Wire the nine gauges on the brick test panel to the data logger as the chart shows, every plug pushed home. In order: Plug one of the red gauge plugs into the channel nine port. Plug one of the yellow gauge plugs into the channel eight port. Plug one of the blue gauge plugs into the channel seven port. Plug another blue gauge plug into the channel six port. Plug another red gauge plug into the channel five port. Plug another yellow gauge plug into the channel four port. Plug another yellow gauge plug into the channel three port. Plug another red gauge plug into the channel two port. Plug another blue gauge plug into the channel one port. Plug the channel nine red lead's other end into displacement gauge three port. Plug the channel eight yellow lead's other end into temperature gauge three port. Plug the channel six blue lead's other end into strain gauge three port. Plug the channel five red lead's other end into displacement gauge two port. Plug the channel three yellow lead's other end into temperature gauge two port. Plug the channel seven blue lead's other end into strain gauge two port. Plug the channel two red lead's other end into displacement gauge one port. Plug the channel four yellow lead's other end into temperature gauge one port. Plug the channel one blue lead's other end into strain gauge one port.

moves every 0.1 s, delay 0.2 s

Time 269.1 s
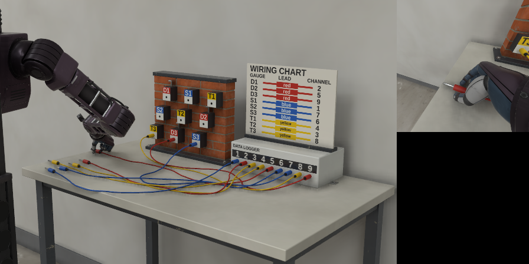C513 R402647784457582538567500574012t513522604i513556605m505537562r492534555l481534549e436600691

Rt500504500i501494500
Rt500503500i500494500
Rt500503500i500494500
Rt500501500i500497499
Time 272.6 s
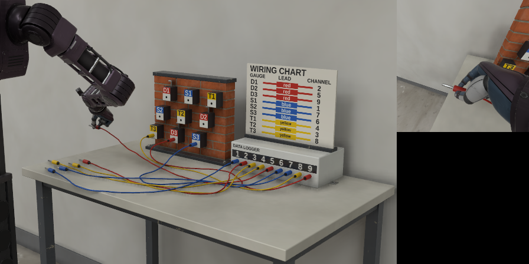C513 R402623784457582539567500574003t512527604i513548605m506537553r491536547l482535542e437575691

R515490487499518517500
R524489481499518517500
R532490474499518516500
R540489468499518516500e525493464
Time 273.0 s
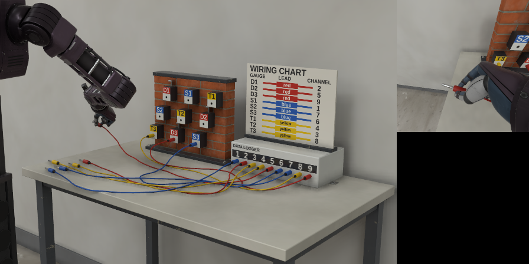C513 R406620781452575545578513562003t512527604i513548605m506537553r491536547l482535542e438576687

R548490463499518517500e529488459
R554490461499518517500e530483455
R556491459499518517500e527480454
R556491460499518517500e524476456
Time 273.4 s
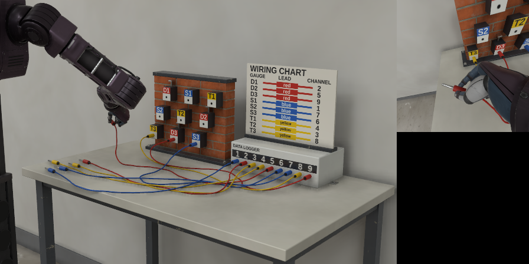C513 R423616770448565556585532542003t512527604i513548605m506537553r491536547l482535542e447574674

R557493461498518517500e522473459
R558494462498518517500e519470463
R559495463499519516500e516469467
R559496464499518516500
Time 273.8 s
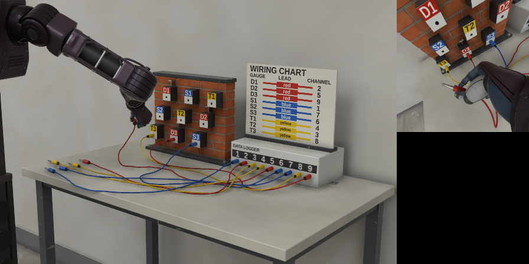C513 R445613755450554567583552520003t512527604i513548605m506537553r491536547l482535542e457566658

R560498466499518516500
R560498470499518517500
R557500476498518517500
R551502482498518517500
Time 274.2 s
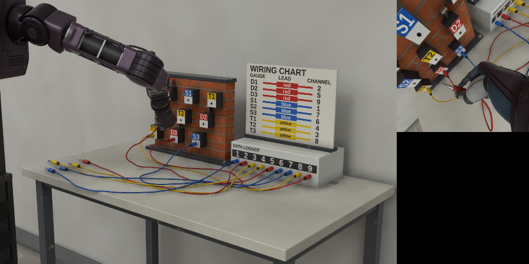C513 R469612743456545578572570500003t512527604i513548605m506537553r491536547l482535542e463554646

R541504491499518516500
R533505498499519516500
R522506503499519517500
R514505506498518516500
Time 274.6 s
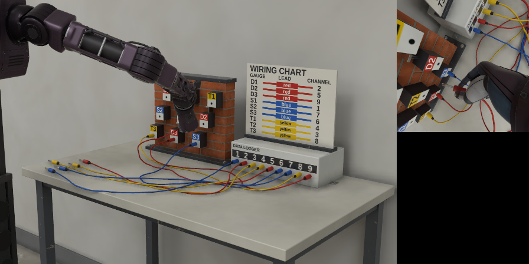C513 R489613737467538586552584483003t512527604i513548605m506537553r491536547l482535542e464551646

R506503505499512510500
R502500502499505504500
R498500500
hold
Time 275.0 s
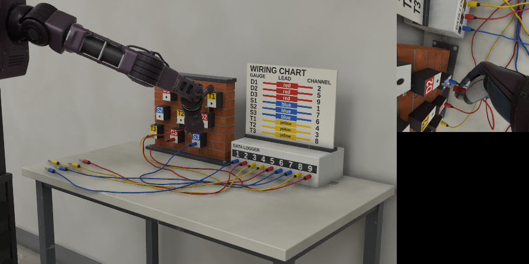C513 R495614739478535591532591473003t512527604i513548605m506537553r491536547l482535542e463555651

hold
hold
R499499500
hold
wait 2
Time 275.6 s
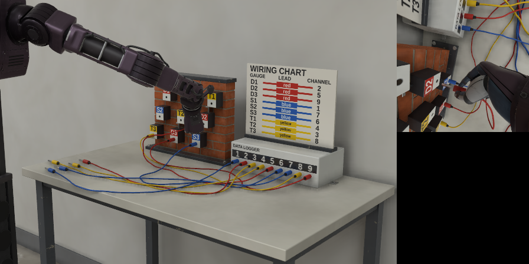C513 R495614739478535591532591473003t512527604i513548605m506537553r491536547l482535542e463555651

hold
R499499501
R501499502500501500500
R503500504499501501500t502514496r500501500
R504500504499501501500
R503500504499501501500
R502499504
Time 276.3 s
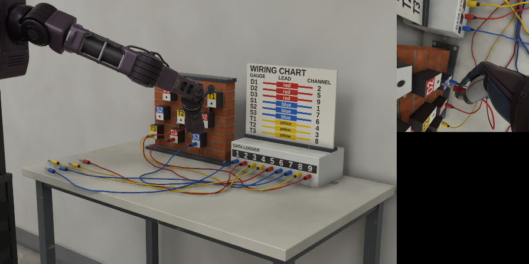C513 R496614740478535591532591472003t512527604i513548605m506537553r491536547l482535542e463555652

R502499504
R502499503
R501499503
R501499503
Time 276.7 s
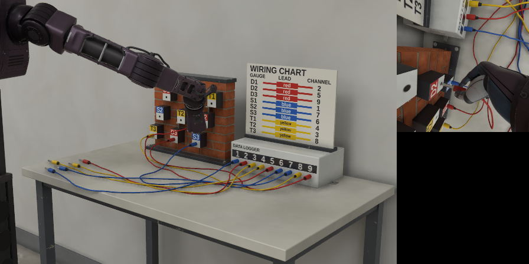C513 R497614742479536591531591471003t513528604i513549605m506537553r491536547l482535542e462556655

R501499502
R501499502
R501499502
hold
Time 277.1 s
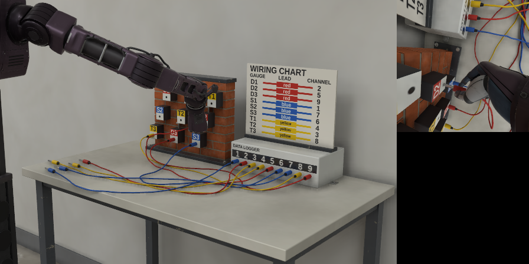C513 R498614743478536591531591471003t512528604i513549605m506537553r491536547l482535542e462557657

hold
hold
R500499503t503516494i503484493
R502499505t504524490i505477489
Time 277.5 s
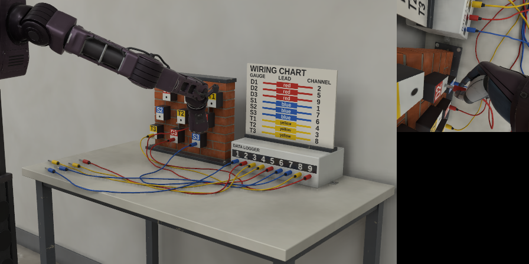C513 R499614743479536591531591471003t512528604i513549605m506537553r491536547l482535542e462557658

R503499506t504525489i505476488
R504499506t504526489i505475488
R505498507
R505498508
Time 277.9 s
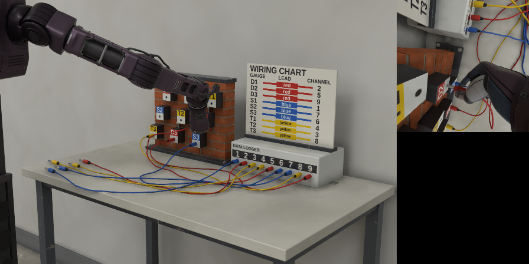C513 R499614744478536591530591471002t512528604i513548605m506537553r491536547l482535542e461557660

R503500507
hold
hold
R499499501t505519492i504480491
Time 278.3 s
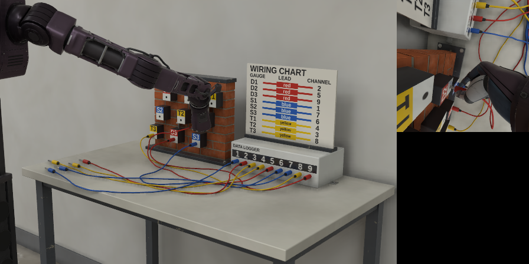C513 R501614746478536591530591471001t511529604i513548606m506537553r491536547l482535542e461558663

R498499499t502507498i501493498
R498499499t500499500i500501500
Rt499497500i499503500
Rt499495500i499505500
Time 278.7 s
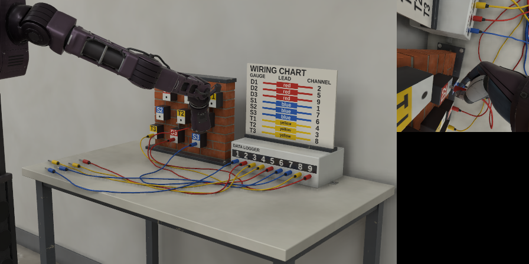C513 R501614745479536591531591471003t511528604i513549606m506537553r491536547l482535542e461558662

R497500499t501495500i500506499m500499504r500499504l500500502
R494501496t502498500i500504499r500499503l500499503
R490501491501500499500m500499507r500498506l501498505
R488501489502500498500t501501500r500500503l500499503
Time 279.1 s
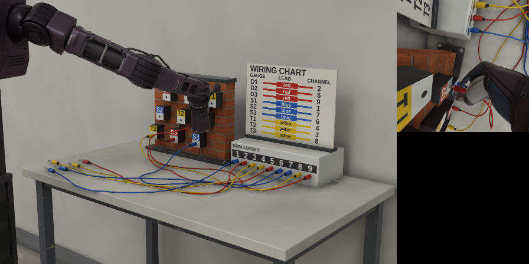C513 R500614745479536591531591471010t511523604i513554605m506537555r491536549l482535544e461558661

R488501488502499498500i500499500m500500504r500501503
R491501493r500500502l500500501
R495500497m500500502l501500501
Rl501500501
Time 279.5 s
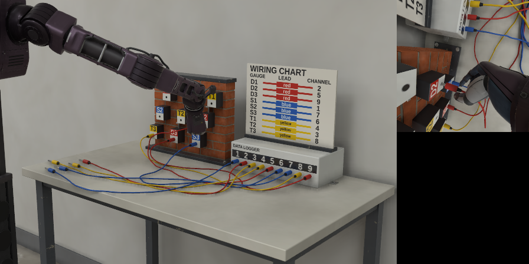C513 R496615741479535591533591473010t512523604i513555605m506536561r491535553l481533547e462557654

Rt500504500i500497500m500501501r500499502l501500502
hold
Rt500504500i500496500
Rt500504500i500496500
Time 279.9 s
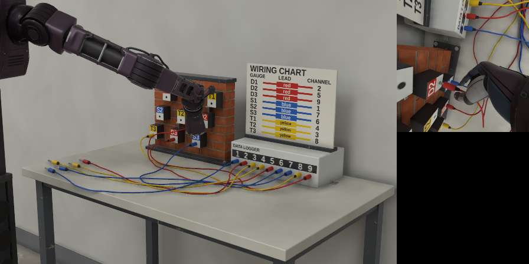C513 R496615741479535591533591473007t512525604i513554605m506536562r492534555l482533549e462557653

Ri500496500
Rt500504500i500496500
Rt500499500i500496500
Rt500498500i500496500
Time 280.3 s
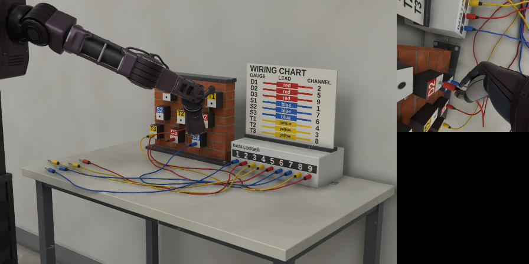C513 R496615741479535591533591473002t512529604i513549605m506537562r492534556l482533550e462557653

Ri500496500
Ri500496500
Ri501495499
Rt500502500i500498500
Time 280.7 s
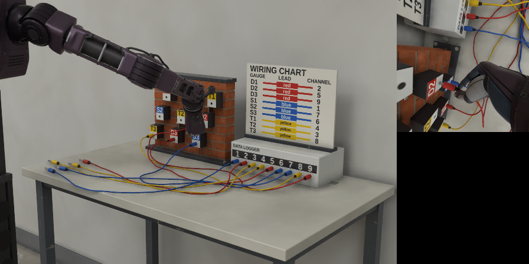C513 R496615741479535591533591473001t512527605i514545606m506537562r492534556l482533550e462557653

Rt501509498i501492497m500500499r500500499
Rt502515495i503487494m500500497r500500497l500500498
Rt501514496i502488495
Rt501516496i501488495m500500497
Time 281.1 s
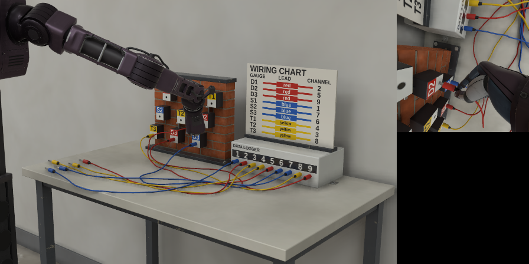C513 R496615741479535591533591473000t512527605i514542605m506537562r492534555l482533550e462557653

Rt501518495i498487494m500500497r500500498l501500498
Rt501516496i497491496r500500498
R498499502t502514497i499492497m500500497r500500498l500500498
R499499504m500500499r500501498l500501499
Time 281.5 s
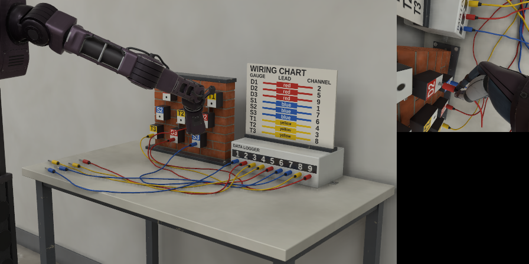C513 R496615741479535591532591473000t511527605i516540605m506537558r492534552l483533547e462556653

R501498507t503515496i502490496
R503498509t503516495i502488495
R504499511t504517494i502486494
R505499513t504513496i500490496
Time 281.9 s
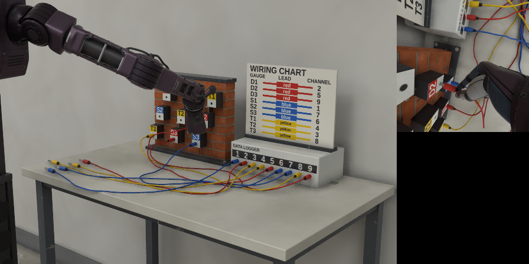C513 R497615741479535591532591473000t509528605i515541605m506537556r492534550l482534546e462557654

R506499515
R507499517t506514497m500500501r500500501
R507499518501501499500
R505500515
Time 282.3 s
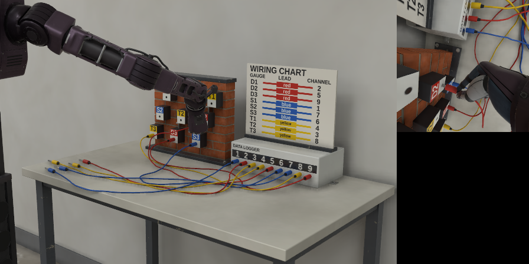C513 R498615742478535591532591473000t507528605i514539604m506537556r492534550l482534546e461558657

hold
hold
Rt506516495i502489495
Rt506517495i502488495r500500499
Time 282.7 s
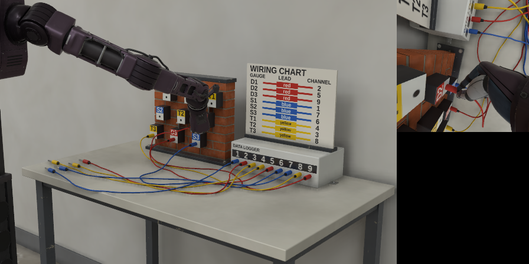C513 R500615744479535591533590473000t507529605i514540605m506537557r492534551l482534546e461558660

R500500508t506515496i502490496
R499500501t506506498i500500499m500500502r500500502l500500501
R498499498t505497499i498512501m500500505r500500503l500499503
Rt504494499i497516501r500500503
Rt502493499i497517499l500499502
Ri498510499r500500502l500500501
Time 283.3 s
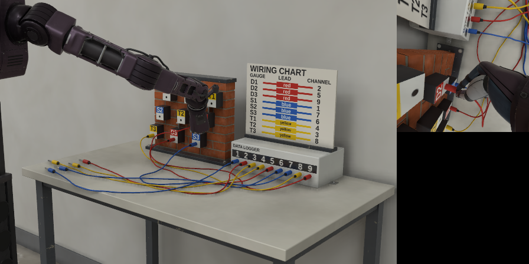C513 R499614743479535591533591473000t511529605i515542605m506537559r492534552l482534547e461558658

Rt500498500i499503500l500500501
Ri500499501l500500501
hold
R499499499
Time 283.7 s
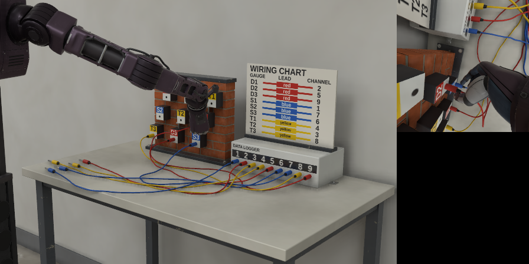C513 R499615743479535591533591473012t513522604i512558605m506537562r492534555l482533549e461558657

R499498496
R500496492
R501495488
R501494484
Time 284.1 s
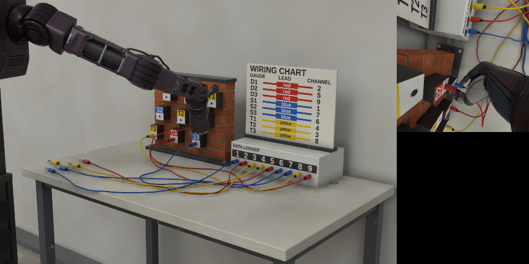C513 R499614743479535591533591473012t513522604i513556606m506537562r492534555l482533550e462557656

R495493481e505487479
R487493478500499499500e506482472
R473495478500492493500
R459498481501485487500
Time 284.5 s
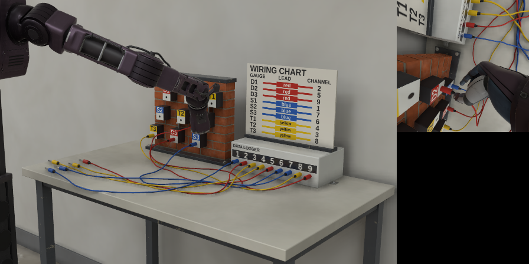C513 R500613737480535592533591473012t513522604i513556606m506537562r492534555l482533550e463554651

R447501486501480483500
R439503491501479482500
R434505495501478482500
R433506498502478482500
